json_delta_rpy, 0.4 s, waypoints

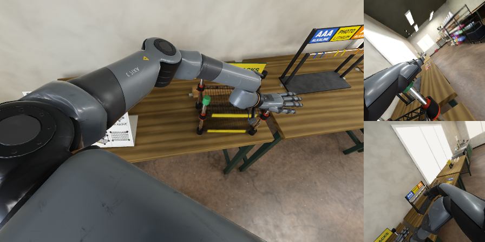R 466 -436 523, 53 76 -37, 82 -57 1, 96, tips 17 -13 122, 29 106 123, 6 107 125, -18 107 121. L 654 -127 198, 30 -35 -89, -53 71 -46, 28, tips 57 -103 74, 33 -143 97, 6 -153 102, -22 -144 97. Base. Camera 105 32 781, 47 25 -85, 47 -88 0

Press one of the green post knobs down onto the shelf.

{"right": {"position": {"x": 4.5, "y": 0.2, "z": -0.9}, "rotation": {"roll": 0.0, "pitch": 0.2, "yaw": 0.0}, "thumb": {"thumb_x": 0.1, "thumb_y": 0.2, "thumb_z": 0.3}, "index": {"index_x": -0.5, "index_y": -0.5, "index_z": 0.6}, "middle": {"middle_x": 0.0, "middle_y": -0.4, "middle_z": 0.1}, "ring": {"ring_x": -0.3, "ring_y": -0.9, "ring_z": 0.8}}, "left": {"position": {"x": 1.2, "y": 1.5, "z": -24.1}, "rotation": {"roll": -0.8, "pitch": 0.1, "yaw": 0.0}, "grip": 0.30, "thumb": {"thumb_x": 0.1, "thumb_y": 0.0, "thumb_z": 0.0}, "index": {"index_x": -0.3, "index_y": 0.3, "index_z": 0.0}, "middle": {"middle_x": 0.0, "middle_y": 0.4, "middle_z": -0.6}, "ring": {"ring_x": -0.1, "ring_y": 0.1, "ring_z": 0.1}}}
